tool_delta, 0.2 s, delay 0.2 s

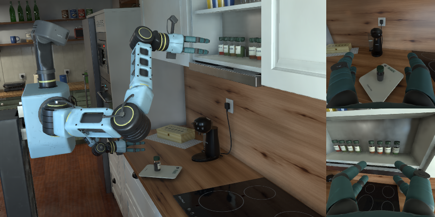R 123 82 1302, 89 17 43, 44 0 -90, 59, tips 19 -38 131, 19 38 131, -19 37 131, -19 -37 131. L -178 629 1913, 88 7 48, 48 0 -88, 112, tips 19 66 131, 19 -66 131, -19 -67 131, -19 66 131. Camera 1687, -1 22 97, 100 6 0

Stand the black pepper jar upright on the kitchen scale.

R500500500500500500501t500499500i500501500m500499500r500501500 L503499498500501500500t500499500i500501500m500500500r500499500
